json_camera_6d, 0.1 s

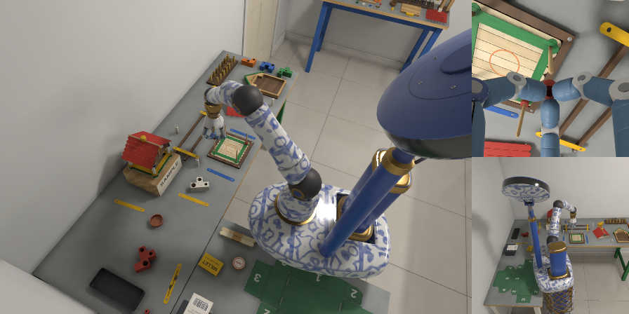R -102 -94 1389, -4 60 80, -86 -42 28, 8, tips 0 -13 132, 10 5 133, -11 6 132. Base. Camera 1183, 3 -60 -80
{"arm": {"position": [-0.102, -0.094, 1.389], "rotation": [-0.502, 0.677, -0.538, -0.864, -0.419, 0.279], "gripper": 0.008, "thumb": [0.000, -0.013, 0.132], "index": [0.010, 0.005, 0.133], "middle": [-0.011, 0.006, 0.132]}, "base": [0.000, 0.000, 0.000]}

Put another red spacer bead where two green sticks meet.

{"arm": {"position": [-0.103, -0.086, 1.390], "rotation": [-0.502, 0.677, -0.538, -0.864, -0.419, 0.279], "gripper": 0.000, "thumb": [0.000, -0.009, 0.130], "index": [0.008, 0.004, 0.131], "middle": [-0.007, 0.002, 0.129]}, "base": [0.000, 0.000, 0.000]}
